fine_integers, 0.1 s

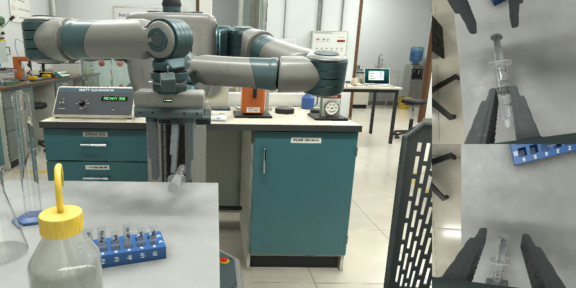R 665 56 92, -6 0 -100, -8 -100 0, 55. L 549 64 62, 49 -3 -87, -7 -100 -1, 20. Base. Camera 1373 129 324, -97 2 -24, 2 100 1
66492,5639,9150,-31355,1268,1012,5527,54925,6418,6162,30254,-1149,7864,2026,0,0,0

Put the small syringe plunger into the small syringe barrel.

69650,5380,11435,-31330,1244,872,6027,54931,6413,6163,30250,-1152,7861,32,0,9,2
